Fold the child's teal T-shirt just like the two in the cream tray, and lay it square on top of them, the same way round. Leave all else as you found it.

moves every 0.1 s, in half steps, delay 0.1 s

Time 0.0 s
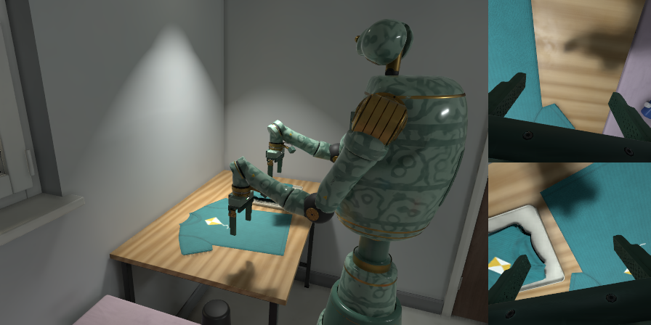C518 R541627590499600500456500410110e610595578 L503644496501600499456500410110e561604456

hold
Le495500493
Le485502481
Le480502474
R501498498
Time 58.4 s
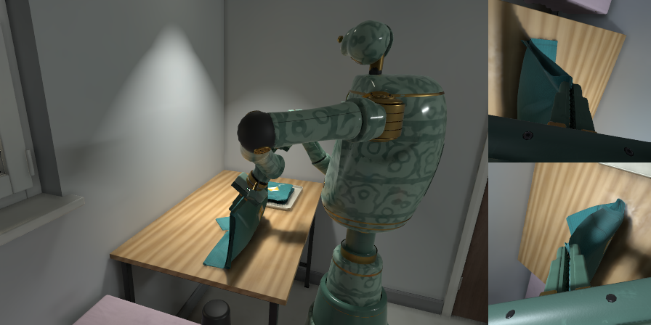C518 R528600571447582520584548526004e604610556 L496623486447582520423443529003e512539415

R531528489497500492500 L528528490497500492500e505526489
R529528488497500492500 L528528490497500492500
R528528490497500492500 L528530490497500492500
R528528490496500491500 L530530490497500492500
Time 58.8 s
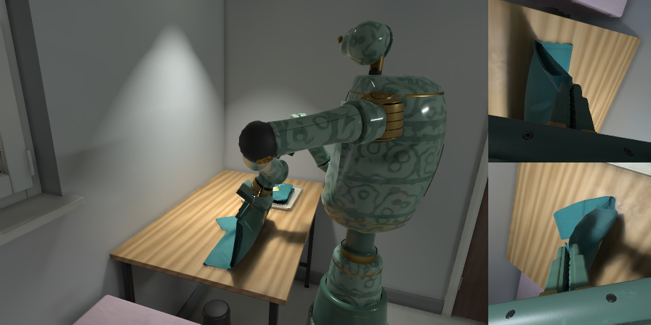C518 R534606568452586518587544525004e610611555 L502629484452586518420449530003e513545414

R528526490496500491500 L528528490496500491500
R524522492497500492500 L525522490497500492500
R522520493498500495500 L520520492496500494500
R516516495500500496500 L516516495498500495500
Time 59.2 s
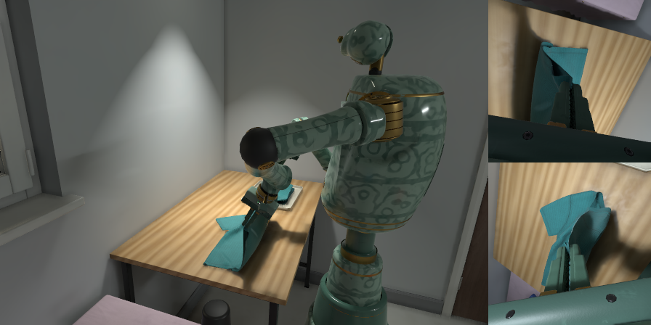C518 R539611566457589516589539524004e616612553 L508635482457589516417454531003e514548414

R511510497499500497500 L511510497
R505504498
hold
hold
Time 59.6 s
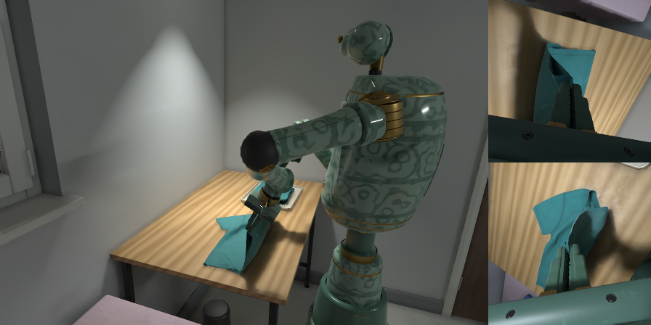C518 R541614566459590515590537523004e619612552 L510638481459590516416456531003e514550414

hold
hold
hold
hold
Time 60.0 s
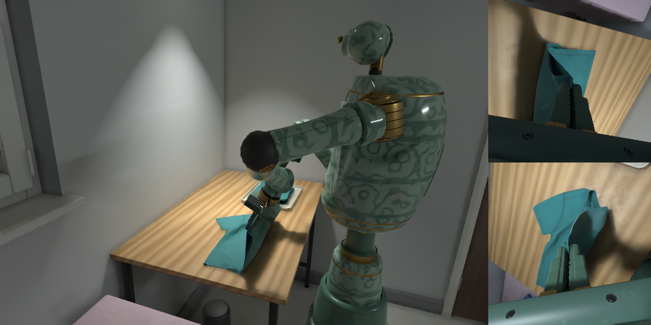C518 R541614566459590515590537523004e619612552 L510638481459590516416456531003e514550414

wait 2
B497501500
B487504500
L503500499 B474508500
B463512499
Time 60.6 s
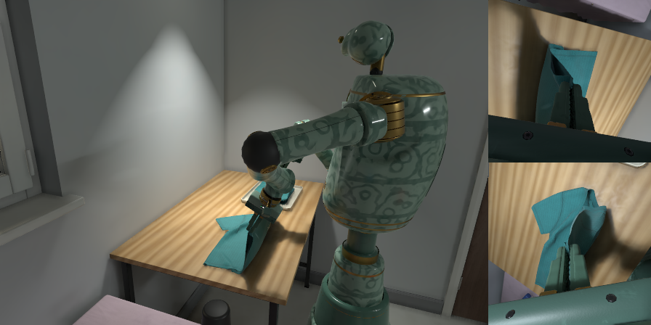C518 R543614564459590515590537523004e621612551 L512638480459590515416456531003e516550413

B459514499
L504498497 B461513500
B470510500
R496502503 B485505500
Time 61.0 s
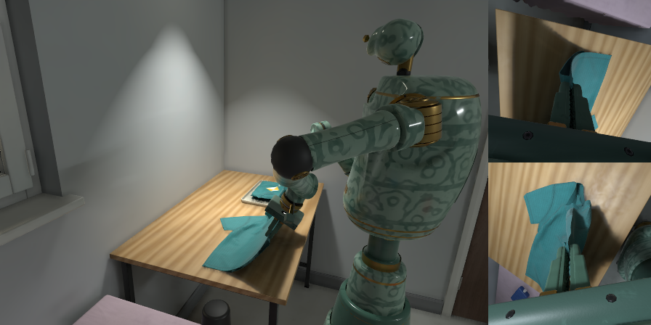C518 R559614554458590515590538523004e635612542 L528637470458590516416455531003e529550404

hold
hold
hold
hold
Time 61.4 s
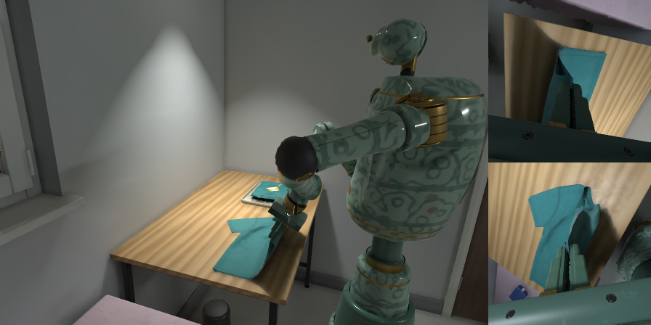C518 R560614553459590515590537523004e638612539 L529638469459590516416456531003e533550402

hold
hold
hold
hold
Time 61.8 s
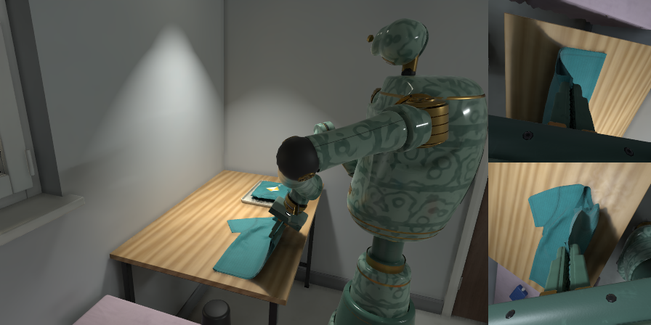C518 R560614553459590515590537523004e638612539 L529638469459590516416456531003e533550402

hold
hold
hold
hold
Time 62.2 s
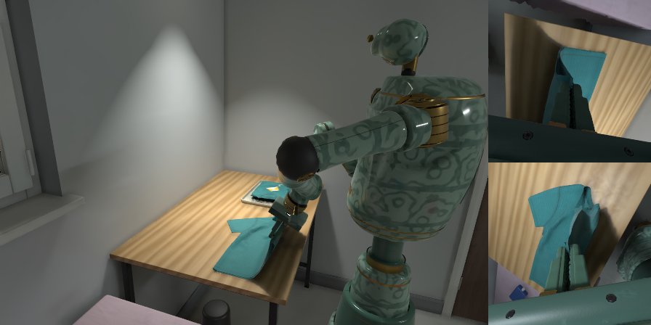C518 R560614553459590515590537523004e638612539 L529638469459590516416456531003e533550402

hold
R500498500498504499500
R500498500497506501500
R500500500495510502500
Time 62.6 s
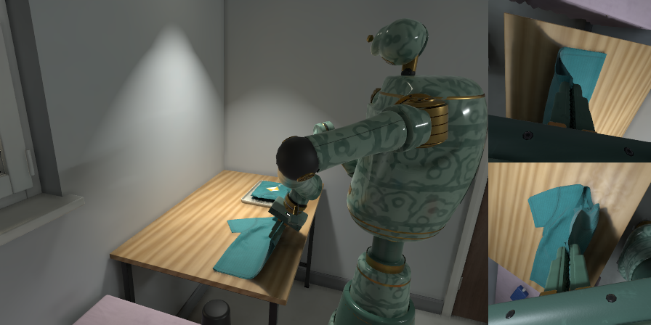C518 R560614553459590515590537521004e638612540 L529638469459590516416456531003e533550402

R503500499493514501500
R503498499493520501500
R500498500492522503500
R500498500490522502500
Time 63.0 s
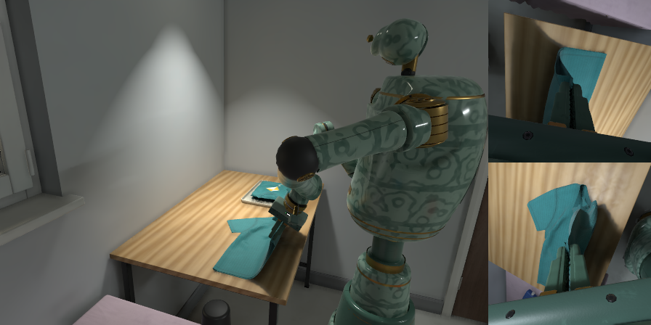C518 R560614553460590515591539509004e637612537 L529638469459590516416456531003e533550402

R500498500490524502500e493500501
R500498500490524502500
R502498501490524502500e495500509
R502498501490522502500
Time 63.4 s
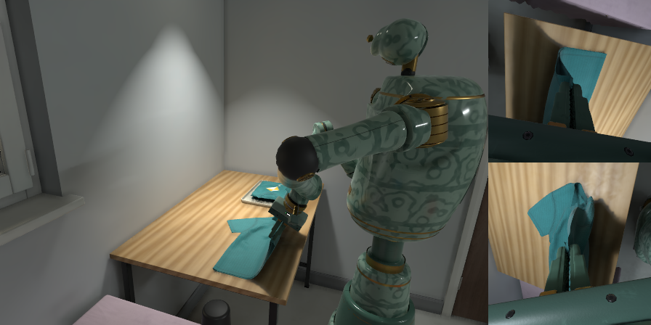C518 R560613553461591515591541491004e636612535 L529638469459590516416456531003e533550402

R500498500490522502500e494500499
R500498500490524502500e494500504
R500498500489524503500e495500506
R500498500489522503500e497500510
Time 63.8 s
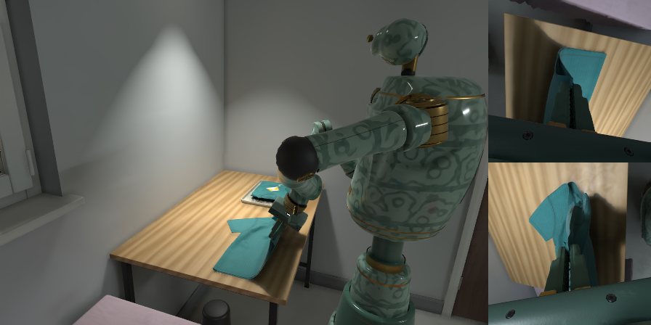C518 R560613553462591515587540473004e634612536 L529638469459590516416456531003e533550402

R501498498490522502500
R502498501490524502500
R501498498488524501500e494500504
R500498500490522502500
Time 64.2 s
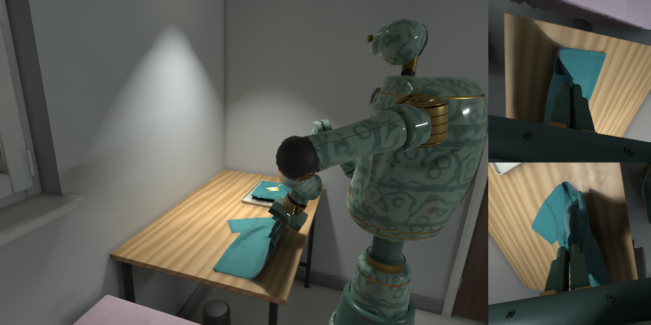C518 R560613553463592514581539455004e633612536 L529638469459590516416456531003e533550402

R500498500490522502500e494500499
R502498501490520502500e496502500
R500498500493516501500e498502508
R500498500495512502500
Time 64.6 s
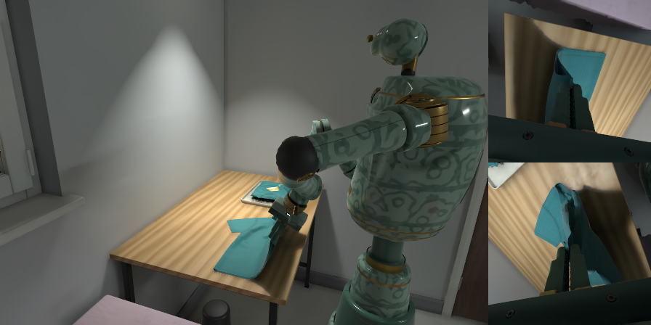C518 R560613553464593513573536443004e632612536 L529638469459590516416456531003e533550402

R500500500497510501500
R503500499497506501500
hold
hold
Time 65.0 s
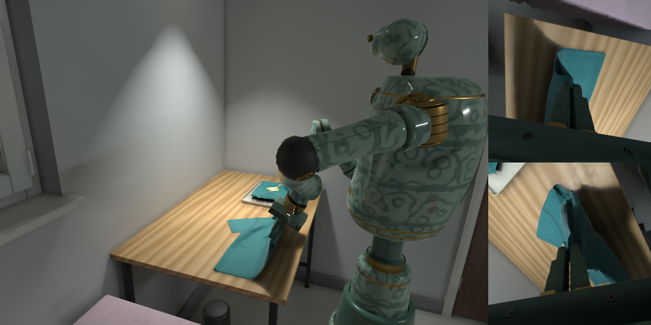C518 R560613553465593513569535436004e632611536 L529638469459590516416456531003e533550402

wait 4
R496498503502498501500 L496496503
R492498507 L489494508
R487498511504496502500 L480492512501502503500
R483498516505496503500 L475488514
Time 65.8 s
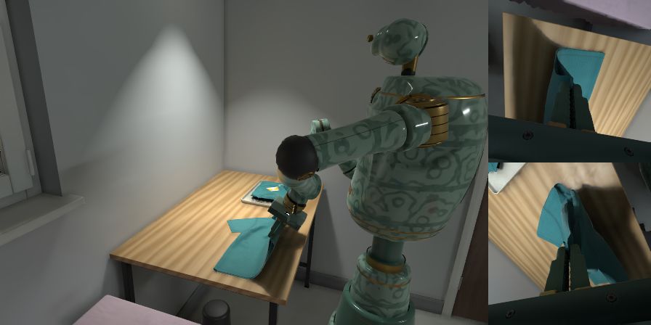C518 R560612553464592513569536437004e632611536 L528637469459590516416456531003e533549402

R479496519508494502500e486500515 L470484518501504503500
R476492521508492502500e482500518 L464480522503504504500
R473492522507492504500e481498515 L463480524503504504500
R473492522509492505500 L463480524502504505500
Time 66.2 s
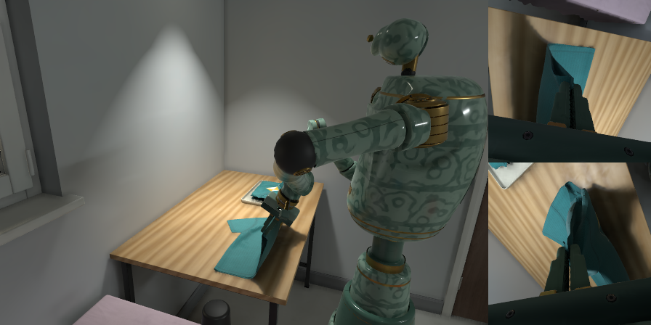C518 R555612557462591516571540442004e628611539 L522634473457588518418453533003e532547404

R476490521509492505500 L463480524
R477490522509492505500 L463478524503502504500
R477488522509492505500 L465476525503504504500
R477490522507492504500 L468476524502504505500
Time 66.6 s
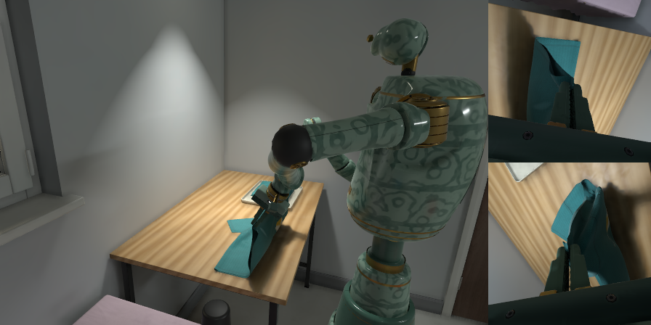C518 R550610562459589519573545449004e625611541 L513630478455587520420451534003e531544407

R477488522507494504500 L468476524502504505500
R478488520509492505500 L468476524
R478486520510492503500 L466474523503504504500
R478486520510492503500 L468474524502504505500
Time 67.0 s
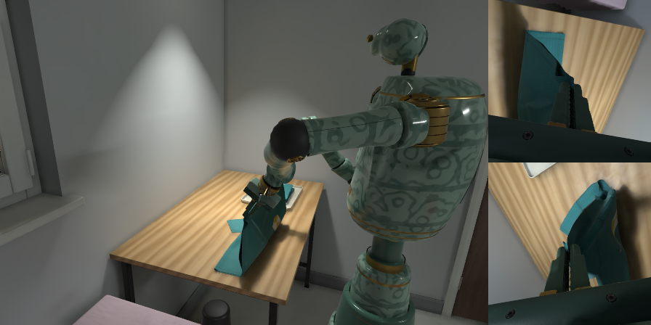C518 R545608566456587521575549455004e621610543 L507626483453585522422448535003e530541409

R480486521509492505500 L468474524502504505500
R480486521509492505500 L469472525502504505500e495480522
R480486521509492505500 L472472524e496480516
R480484521509492505500 L470472523501504503500e497482514
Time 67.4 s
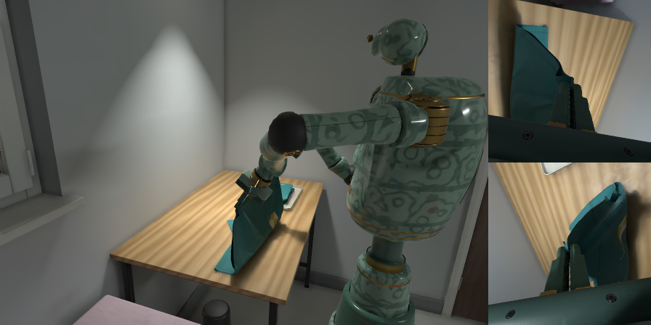C518 R540605571452584525576554464004e618609545 L499620488450583525425445537003e529538412

R481484519507494504500 L470474523502504505500
R484484519506498505500 L473472522504504506500
R485484520505500507500 L472470524504504506500
R485482520504502506500 L475468523504504506500
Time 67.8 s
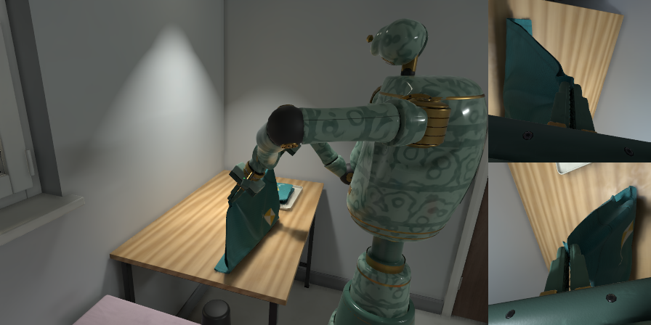C518 R537603575449582527576557469004e615608547 L494616492449582526427442538003e528535415

R485480521504502506500 L476468524504504506500
R486480522504504506500 L476468526504502506500
R487478520505504507500e489494512 L475466527504502506500
R489478521505504507500e488494514 L477466527504504506500
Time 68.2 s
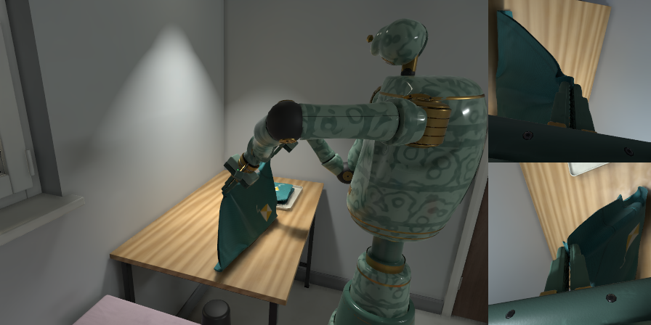C518 R533599579445578530573562470004e612607548 L488608498446579530431438538003e528533418

R489476521504502506500e486494511 L480464526503504508500
R489474521504502506500e483492507 L478464525504504509500
R489474521504504506500e485492508 L478464525505504507500
R488474519504504506500 L478462525504504506500
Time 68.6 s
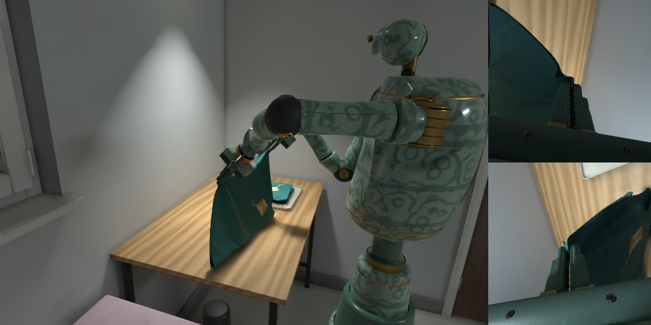C518 R530594584443575533569566470004e609606550 L483601504443575533435434538003e528531421

R488474519504504506500 L480462526504504506500
R490472520505504507500 L480462526504502506500
R489472521505504507500 L478462525505504507500
R488470519504504506500 L479462523505504507500
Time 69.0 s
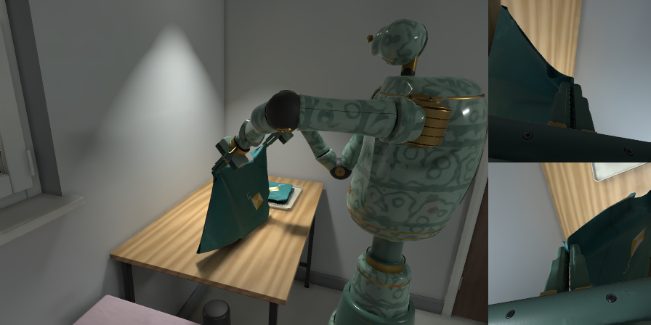C518 R528589588441572536566569470004e606604552 L479595508441572536438431538003e528528424

R486470518504502506500 L479462523504504506500
R485472517504502506500 L480462521503502508500
R485470517504502506500 L478460520504502506500
R486470515504502506500 L479460519505502507500
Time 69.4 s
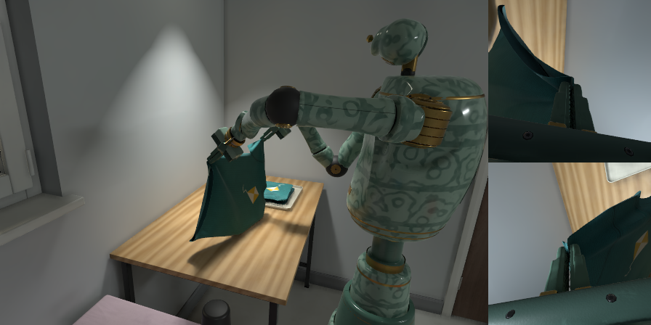C518 R525583592438568540561573471004e602602553 L473586514438568540443427537003e528526427

R486468515505502507500 L479460519505502507500e503482515
R483468516505502507500 L479462519504502506500e502484517
R483466516504502506500 L478460520504502506500
R485468517504502506500e480484517 L479460519504500506500
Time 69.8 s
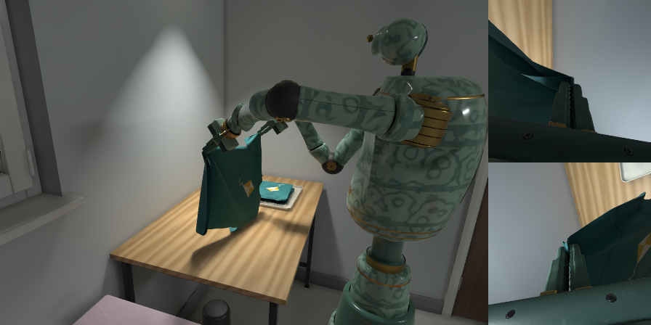C518 R521576595436564543558577472004e597599555 L469578518436564543447423536003e529523430

R485466517504500505500 L477460518505500507500
R483464516506500505500 L479458519505502507500
R484462514505500507500 L480458517505502507500
R484462514504502506500 L481460515504500506500
